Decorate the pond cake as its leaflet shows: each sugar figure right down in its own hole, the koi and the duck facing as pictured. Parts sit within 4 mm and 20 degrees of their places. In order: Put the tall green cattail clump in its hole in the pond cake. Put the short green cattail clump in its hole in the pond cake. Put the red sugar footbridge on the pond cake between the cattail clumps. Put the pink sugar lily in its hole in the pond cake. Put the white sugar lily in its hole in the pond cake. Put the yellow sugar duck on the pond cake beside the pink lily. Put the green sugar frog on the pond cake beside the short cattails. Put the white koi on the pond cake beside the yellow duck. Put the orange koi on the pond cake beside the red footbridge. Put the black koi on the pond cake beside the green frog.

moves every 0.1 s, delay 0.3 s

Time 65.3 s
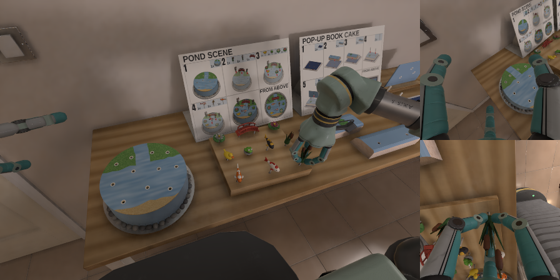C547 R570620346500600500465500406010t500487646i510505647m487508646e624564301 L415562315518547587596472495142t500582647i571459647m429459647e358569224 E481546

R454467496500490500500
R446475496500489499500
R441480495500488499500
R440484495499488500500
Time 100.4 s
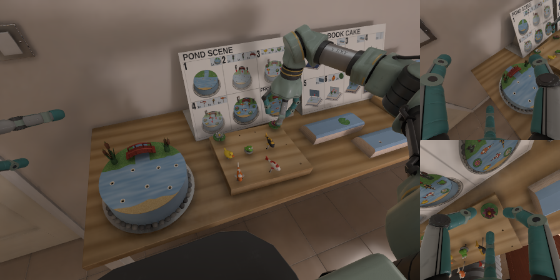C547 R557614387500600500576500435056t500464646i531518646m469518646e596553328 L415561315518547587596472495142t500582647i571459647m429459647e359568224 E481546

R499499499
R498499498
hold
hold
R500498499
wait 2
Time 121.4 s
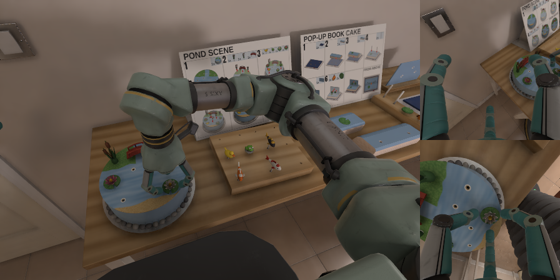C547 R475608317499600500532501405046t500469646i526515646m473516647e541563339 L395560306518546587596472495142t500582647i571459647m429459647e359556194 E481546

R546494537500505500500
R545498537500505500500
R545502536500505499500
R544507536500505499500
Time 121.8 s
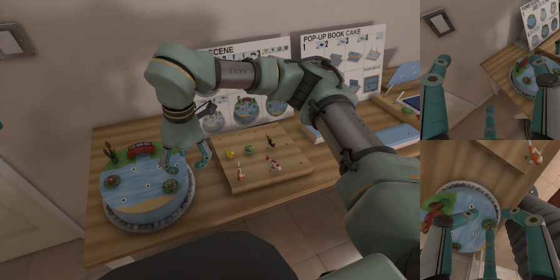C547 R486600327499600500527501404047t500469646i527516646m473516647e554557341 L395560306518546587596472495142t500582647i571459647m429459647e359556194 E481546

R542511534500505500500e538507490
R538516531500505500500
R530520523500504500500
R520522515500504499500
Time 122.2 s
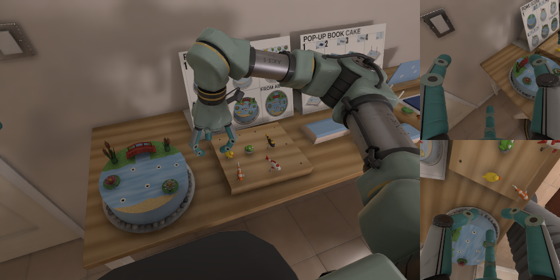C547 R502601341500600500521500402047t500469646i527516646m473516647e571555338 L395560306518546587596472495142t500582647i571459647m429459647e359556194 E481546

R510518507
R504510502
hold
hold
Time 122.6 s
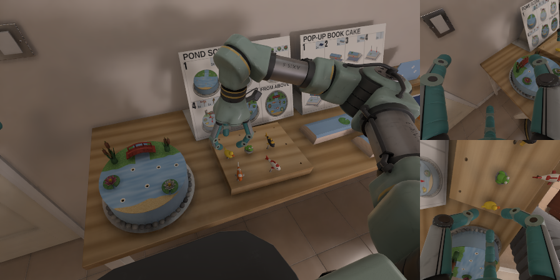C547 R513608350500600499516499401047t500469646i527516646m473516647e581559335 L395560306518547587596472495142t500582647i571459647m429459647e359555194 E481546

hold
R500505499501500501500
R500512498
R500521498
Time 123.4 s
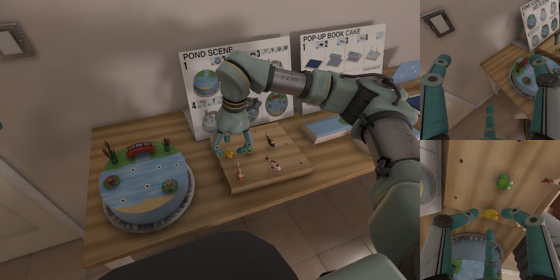C547 R514616351500600500515500401047t500469646i527516646m473516647e582563334 L395560306518546587596472495142t500582647i571459647m429459647e359555194 E481546

hold
hold
hold
Rt500504500i496498500m504497500
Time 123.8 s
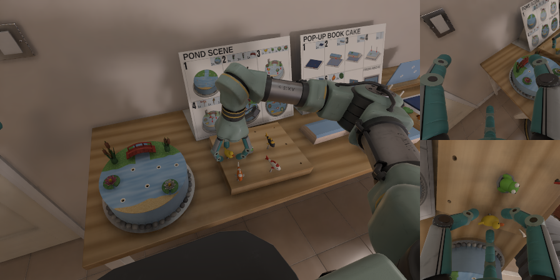C547 R514622351500600500515500401047t500469646i527516646m473516647e582567334 L395560306518547587596472495142t500582647i571459647m429459647e359556194 E481546

hold
Rt500504500m505497500
Rt500504500i496498500m505498500
Rt500504500i496498500m505498500
Rt500504500i496498500m505498500
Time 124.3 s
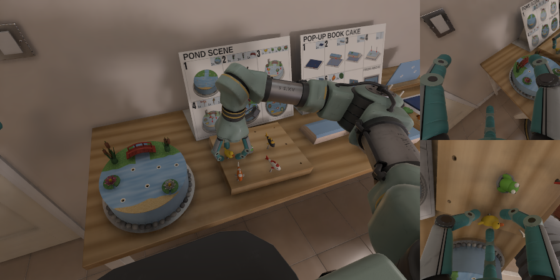C547 R514622351500600500515500401040t500472646i524514646m476513647e582567334 L395560306518546587596472495142t500582647i571459647m429459647e359556194 E481546

Rt500504500i496498500m505497500
Rt500504500i496498500m504497500
Rt500504500i496498500m505497500
R501499500500499500500t500504500i496497500m505497500
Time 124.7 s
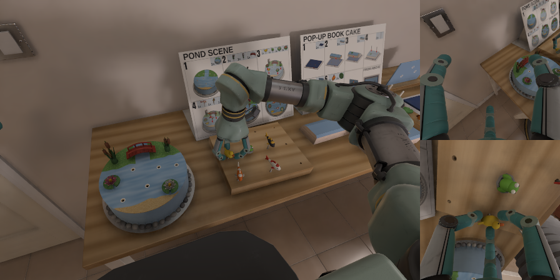C547 R514622351500600500515500401031t500476646i521512646m481511647e582567334 L395560306518546587596472495142t500582647i571459647m429459647e359556194 E481546

Rt500501499i498498499m503498498
Rt500504498i494496497m506496496
Rt500506497i492495496m508495495
R501499499i493496496
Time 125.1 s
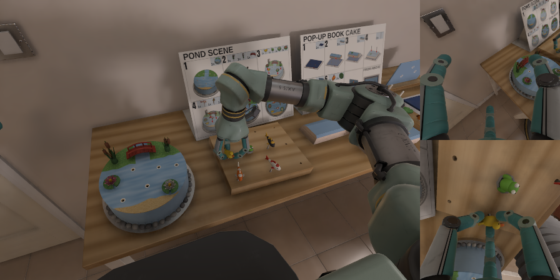C547 R514622351500600500515500401023t500479647i518511647m485509648e582567334 L395560306518546587596472495142t500582647i571459647m429459647e359556194 E481546

Ri493497497
hold
R501496499
R501491499
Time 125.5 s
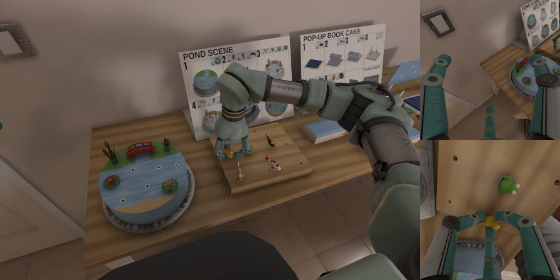C547 R514622351500600500515500401022t500480646i517509646m485508646e582567334 L395560306518547587596472495142t500582647i571459647m429459647e359556194 E481546

R501482499
R501473499
R496463497500496500500
R488456492500489500500
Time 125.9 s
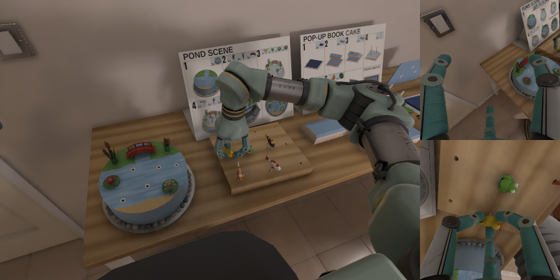C547 R514621351500600500515500401022t500480646i517510646m485508646e582567334 L395560306518546587596472495142t500582647i571459647m429459647e359556194 E481546

R476455484500482500500
R465461476500479500500
R456470470500479500500
R451477467500479500500
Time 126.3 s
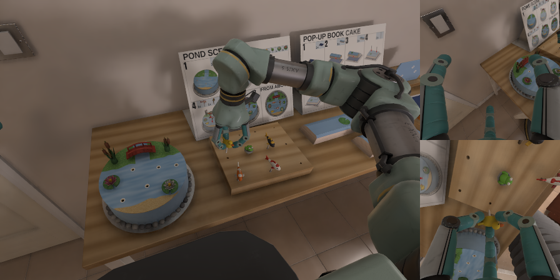C547 R512609350500600500520500402022t500480646i517510646m485508646e580559335 L395560306518546587596472495142t500582647i571459647m429459647e359555194 E481546

R449482466500478500500e447490509
R449485466500478500500
R449488466500478501500
R449491466500479501500
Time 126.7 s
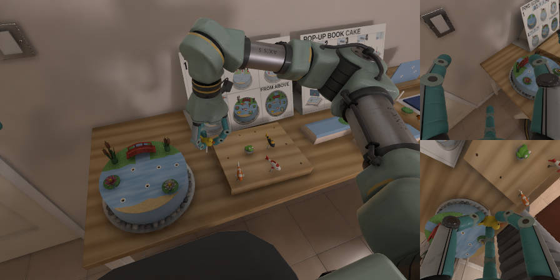C547 R497597340500600501545501411022t500480646i517510646m485508646e567551339 L395560306518547587596472495142t500582647i571459647m429459647e359556194 E481546

R448494466500479501500
R448496466500479500500
R448498465500478500500
R448502465500478500500e441500486
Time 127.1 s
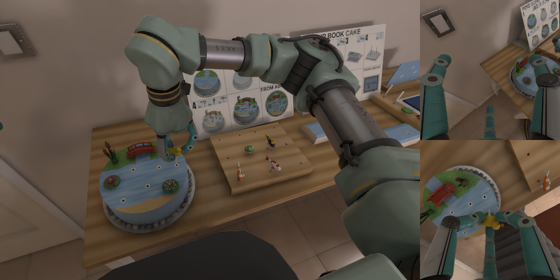C547 R479593328500600501568501427022t500480646i517510646m485509646e547547340 L395560306518547587596472495142t500582647i571459647m429459647e359555194 E481546

R452506468499479501500
R460511473499479501500
R472516481500479501500
R486518489500478501500
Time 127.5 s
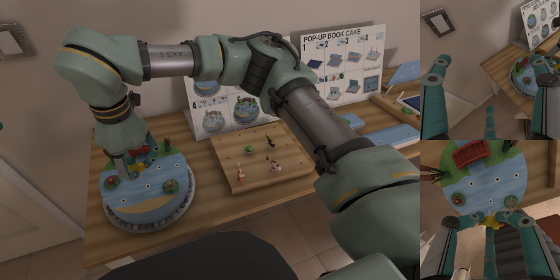C547 R457593314500600500587500451022t500480646i517510646m485509646e525545337 L395560306518547587596472495142t500582647i571459647m429459647e359556194 E481546

R496515495500483501500
R501508499500490501500
hold
hold
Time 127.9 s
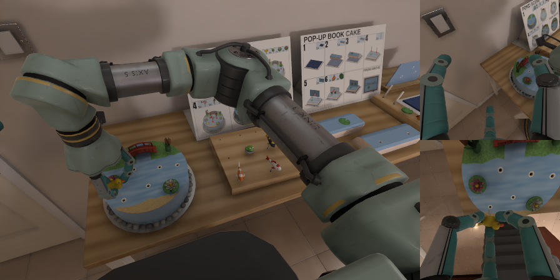C547 R447598308500600500596500473022t500480646i517510646m485509646e513547332 L395561307518546587596472495142t500582647i571459647m429459647e359556194 E481546

hold
R501502498501502496500
R501505498501504493500i493498497m506495497
R501506498501504493500
R501504499
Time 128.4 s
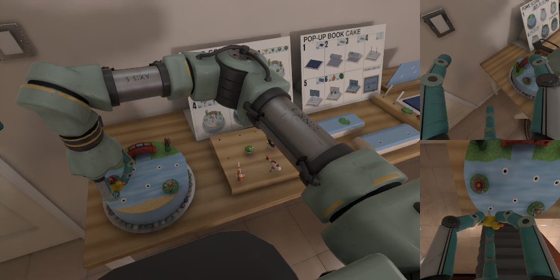C547 R447601308499600500598501481022t500480646i517510646m485509646e513548332 L395560306518546587596472495142t500582647i571459647m429459647e359556194 E481546

R502503500
R502503500
R502505500
R501507499
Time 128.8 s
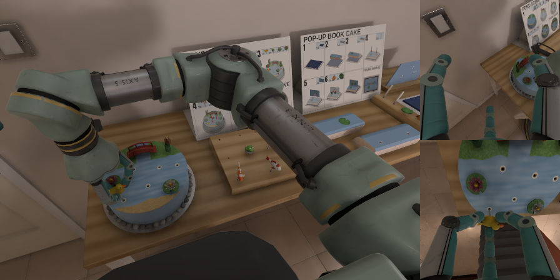C547 R447603307507600501597494477022t500480646i516510646m484508647e510547331 L395561306518546587596472495142t500582647i571459647m429459647e359556194 E481546

R501510499
R501513499i494497498m508496496
R501514499
R502513499
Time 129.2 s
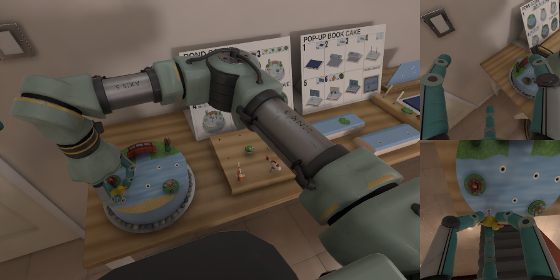C547 R447605307507600501597494477022t500480646i516510646m484508647e509549331 L395560306518546587596472495142t500582647i571459647m429459647e359556194 E481546

R502510499
R502508499
hold
hold
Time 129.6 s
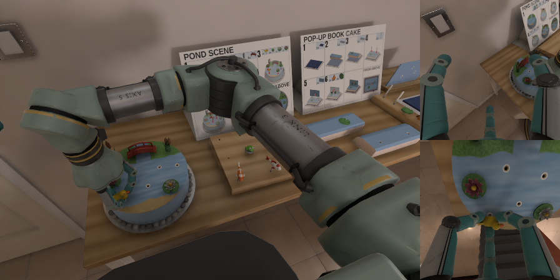C547 R447610307507600501597494477022t500480646i517510646m485509647e509552331 L395560306518547587596472495142t500582647i571459647m429459647e359556194 E481546

Ri493496497
Rt500506498m508495496
hold
Rt500504498i494497497m506496497
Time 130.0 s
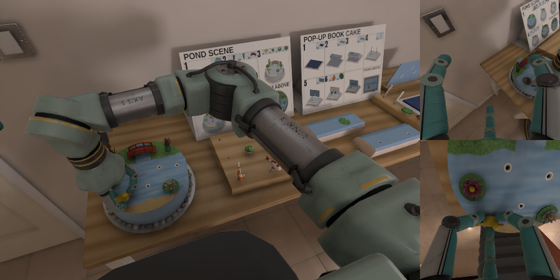C547 R447612307507600501597494477022t500480646i517510646m485509646e510554331 L395560306518546587596472495142t500582647i571459647m429459647e359556194 E481546

Rt500501499i498499499m502499499
Rt500499500i501500500m499500500
Rt500498500i502501500m498501500
Rt500497500i503502500m497502500
Rt500496500i504503500m496502500
Rt500492500i507504500m491505500
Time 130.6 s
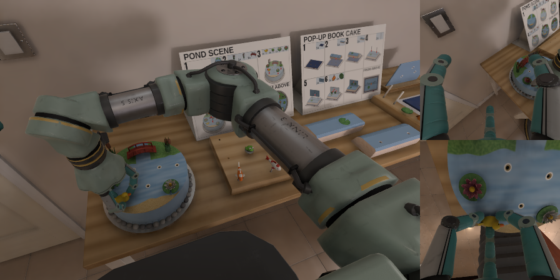C547 R447612307507600501597494477024t500479646i518510646m484509647e510554331 L395560306518546587596472495142t500582647i571459647m429459647e359556194 E481546

Rt500494500
Rt500495501
R501499500t500497501
R501498500
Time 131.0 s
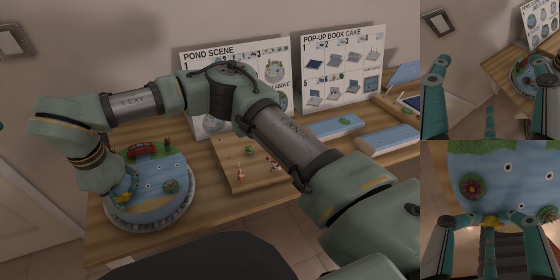C547 R447612307507600501597494477033t500474646i522513646m480512647e510554331 L395560306518546587596472495142t500582647i571459647m429459647e359556194 E481546

R501493500
R502485500
R506475502e505486502
R514470506t500501500e512483505
R530472515500500501500e529486512
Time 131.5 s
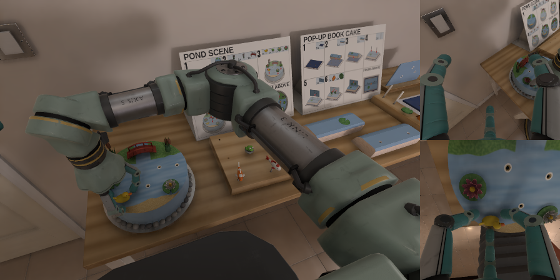C547 R447612307506600501597494477044t500469647i526515646m474515647e510553331 L395560307518546587596472495142t500582647i571459647m429459647e359556194 E481546

R544478523500499501500
R555486530
R558490532500499501500
R558494532500500501500
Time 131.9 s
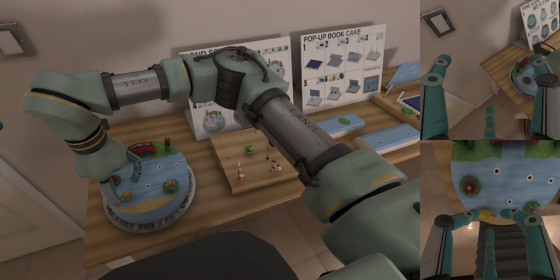C547 R451602310506600501597494478044t500470647i526515646m474515647e514548333 L395560306518546587596472495142t500582647i571459647m429459647e359556194 E481546

R558496531
R558499531500500501500
R558500531e561502500
R558502531
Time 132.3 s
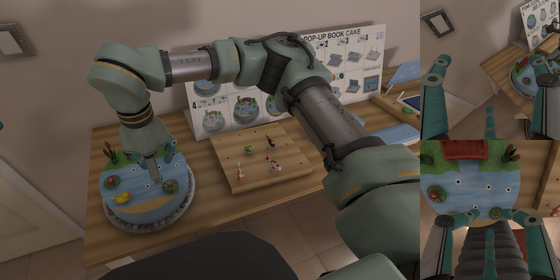C547 R471599321504600501598496478044t500470647i526515646m474515647e536545339 L395560306518546587596472495142t500582647i571459647m429459647e359556194 E481546

R558503531499500500500
R558505532499500501500
R558506532
R557509531500500501500
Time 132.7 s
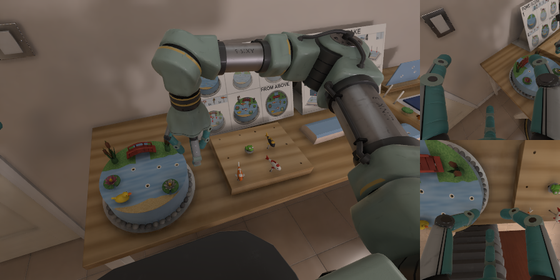C547 R491599333503600501598497478044t500470647i526515646m474515647e559545340 L395560306518546587596472495142t500582647i571459647m429459647e359556194 E481546

R556512530
R552515528501500501500
R546519525
R533521517500500501500
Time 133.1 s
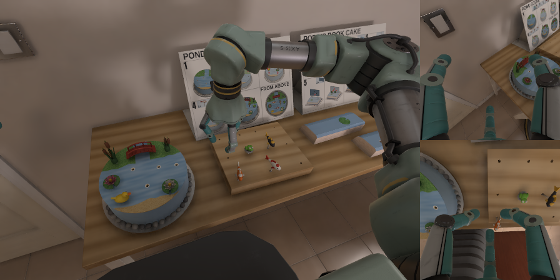C547 R511601345502600500598498478044t500470647i526515646m474515647e580545335 L395560306518546587596472495142t500582647i571459647m429459647e359556194 E481546

R520522510
R509515504
hold
hold
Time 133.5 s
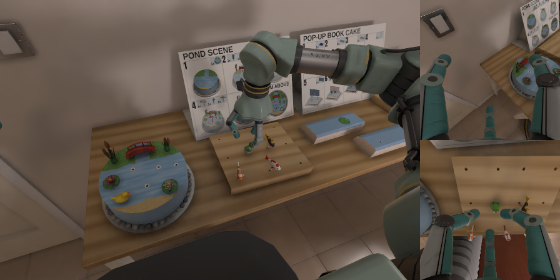C547 R528608355500600500598500478044t500470647i526515646m474515647e593549330 L395560306518546587596472495142t500582647i571459647m429459647e358556194 E481546

hold
hold
R501499499
hold
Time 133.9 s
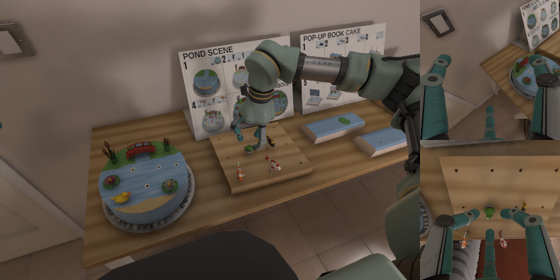C547 R530612356500600500598500478044t500470647i526515646m474515647e595551329 L395560306518546587596472495142t500582647i571459647m429459647e359556194 E481546

R500500499
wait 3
R500504499t500503500i497499500m502499500
R500510498t500504499i496498499m505497499
R501517498t500502500i498499500m502499500
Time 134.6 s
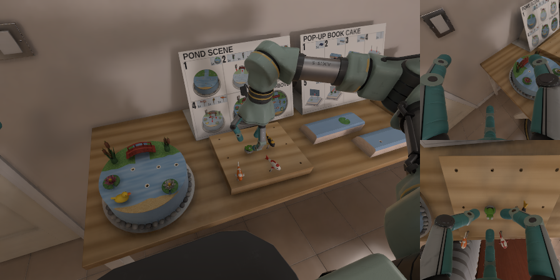C547 R530612356500600500598500478044t500470647i526515646m474515647e595551329 L395560306518547587596472495142t500582647i571459647m429459647e359556194 E481546

R501520498501499501500t500503499i497498499m504498499
R501517499t500500501i500500501m499500500
R501512499
hold
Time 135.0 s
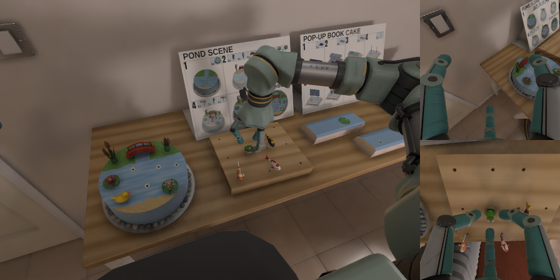C547 R530616356500600500598500478037t500473646i523514646m477513646e595553329 L395560306518546587596472495142t500582647i571459647m429459647e359556194 E481546

R501502499
hold
hold
hold
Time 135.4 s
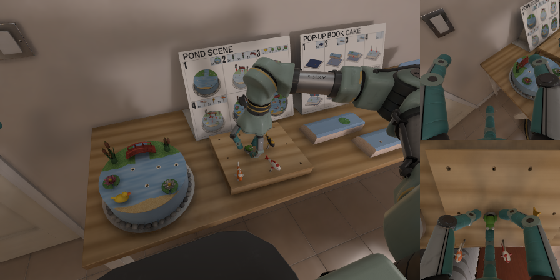C547 R530621356500600500598500479038t500473647i523514647m477513646e595556329 L395560306518547587596472495142t500582647i571459647m429459647e359556194 E481546

Rt500507500i495497500m504498501
hold
Rt500507499i495497500m504498500
Rt500507499i495497499m506497499
Ri498498500
Rt500501500i499499500m505498500
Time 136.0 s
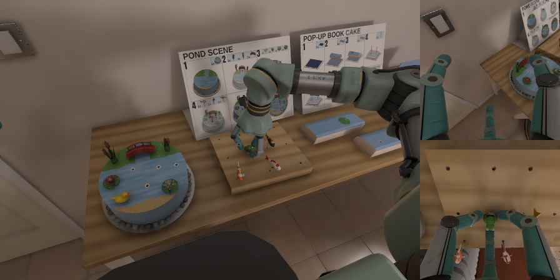C547 R530621356500600500598501479031t500478647i520512647m479512647e595556329 L395560306518547587596472495142t500582647i571459647m429459647e359556194 E481546

Rt500503499i495497498m502499499
Rt500506497i490494495m506496497
Rt500510495i486492493m509494494
Rm510494495
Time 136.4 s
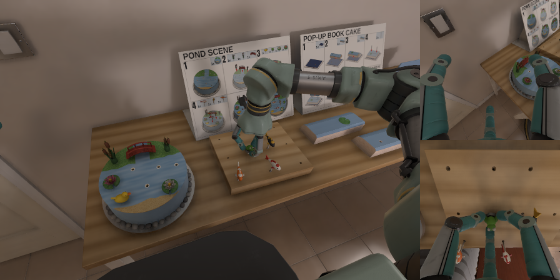C547 R530621356500600500598501479025t500482647i519511648m483510647e595556329 L395560306518547587596472495142t500582647i571459647m429459647e359556194 E481546

Ri488492494
Rm509496496
hold
hold
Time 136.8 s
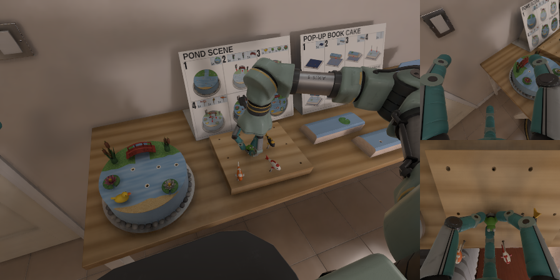C547 R530621356499600501598501479022t500483646i518511647m484509646e595556329 L395560306518547587596472495142t500582647i571459647m429459647e359556194 E481546

R501498498
hold
hold
hold
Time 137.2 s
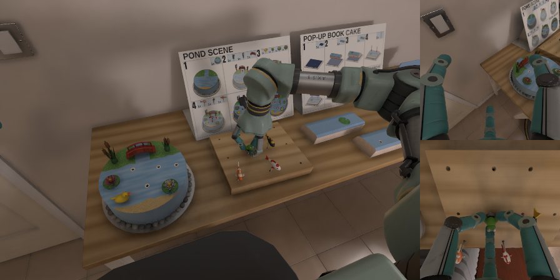C547 R530621356499600501598501479022t500483646i518511647m484509646e595556329 L395560306518546587596472495142t500582647i571459647m429459647e359556194 E481546

R501495499
R501492499
R501485499
R501480499500502500500
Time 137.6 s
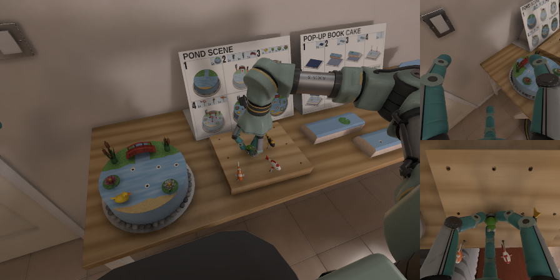C547 R530621356499600501598501479022t500483646i518511647m484509646e595556329 L395560306518547587596472495142t500582647i571459647m429459647e359556194 E481546

R500473499500508500500
R499468498500515500500
R494465496500520500500
R488466494499522500500i489491494m508496496
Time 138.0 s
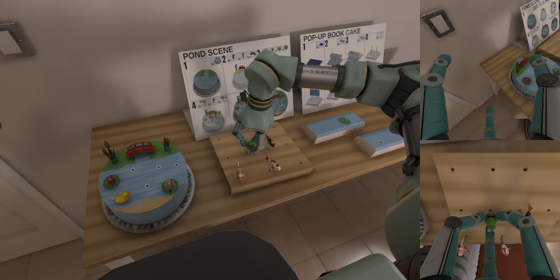C547 R530616356499600501597501478021t500483646i518511647m484509646e595554329 L395560306518547587596472495142t500582647i571459647m429459647e359556194 E481546

R480469492499522500500
R476474490500522500500
R471478488500522499500
R470482487500522499500
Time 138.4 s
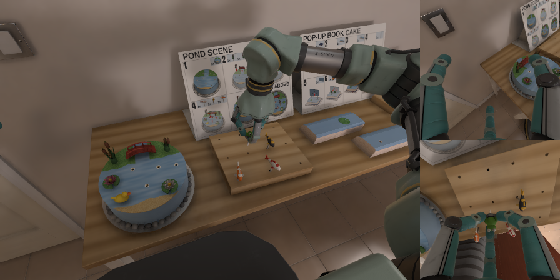C547 R527604355499600500589501455021t500483646i518511647m484509646e594549329 L395560306518547587596472495142t500582647i571459647m429459647e358556194 E481546

R468484487500522500500
R468487486500522500500
R467489486500522501500
R467491486500522500500
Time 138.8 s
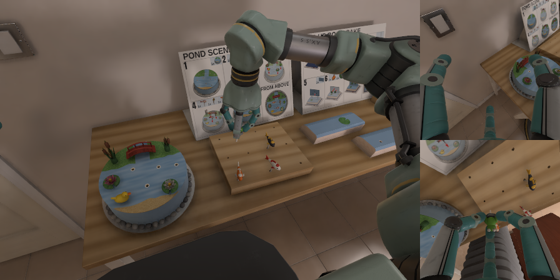C547 R517596351500600500573500432021t500483646i518510647m484509645e586545333 L395560306518547587596472495142t500582647i571459647m429459647e359556194 E481546

R466492486500522500500
R466494485500522500500e465505509
R466495485500522501500e464510508
R467497485500522501500t501508496m507496497e465509506
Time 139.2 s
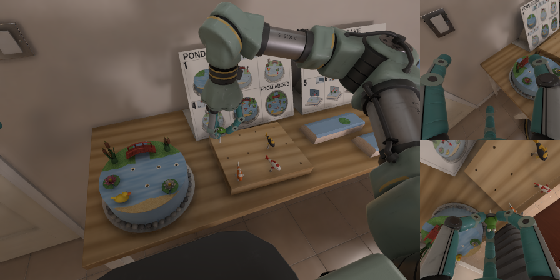C547 R504593346500600500551500414021t500483646i518510647m484509645e575545337 L395560306518546587596472495142t500582647i571459647m429459647e359556194 E481546

R467499486500522500500e463508505 Le500504503
R466501486500522500500
R466502486500522500500
R469508486500522500500
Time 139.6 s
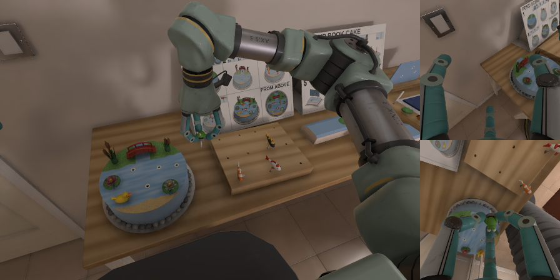C547 R493592341500600500529500404021t500483646i518510647m484509645e562547340 L395560306518547587596472495142t500582647i571459647m429459647e359556194 E481546

R475513489500522501500
R483516492500521501500
R492516495500515501500t501509497i488491494m506497498
R498513498
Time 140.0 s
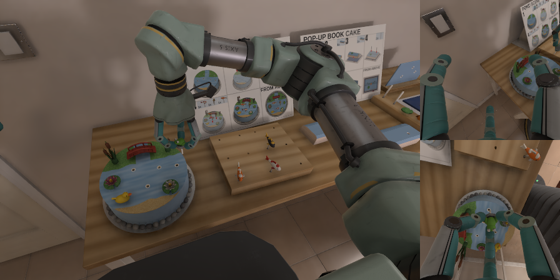C547 R480594335501600500498500400021t500482646i518510647m484509646e549550341 L395561306518547587596472495142t500582647i571459647m429459647e359556194 E481546

R501507499
hold
hold
hold
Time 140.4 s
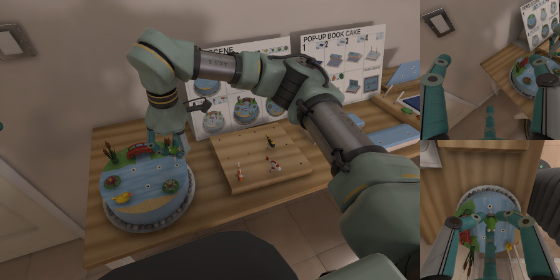C547 R476599334500600500481500402022t500483646i518510647m484509646e544556340 L395561306518546587596472495142t500582647i571459647m429459647e359556194 E481546

hold
hold
R502499500
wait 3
R502503500
R502507501
R502509501
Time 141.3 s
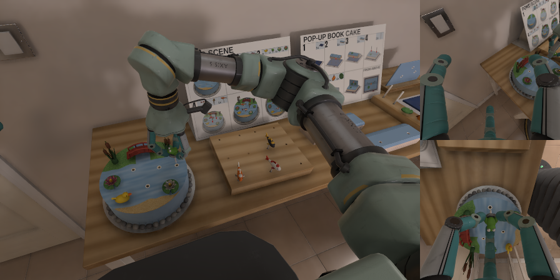C547 R476600334500600500482500402022t500483647i518510647m484509646e544557340 L395561306518546587596472495142t500582647i571459647m429459647e359556194 E481546

R502508500
R502508500
R501509499
R501511499
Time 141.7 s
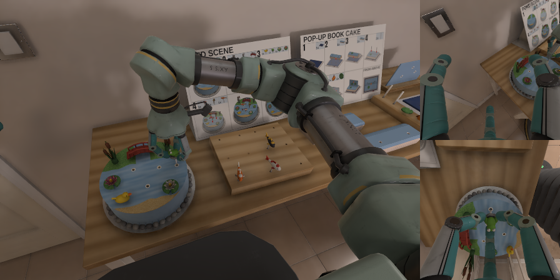C547 R476603335500600500482500402022t500483647i518510647m484509646e545558340 L395561306518546587596472495142t500582647i571459647m429459647e359556194 E481546

R501512499
R502513499
R502513499
R501511499
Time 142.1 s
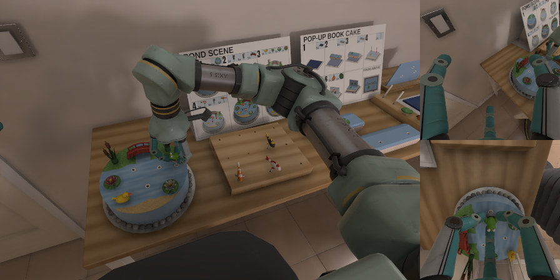C547 R476606335500600500482500402022t500483647i518510647m484509646e545561340 L395561306518546587596472495142t500582647i571459647m429459647e359556194 E481546

R501508500
hold
hold
Rt501509496i489490494
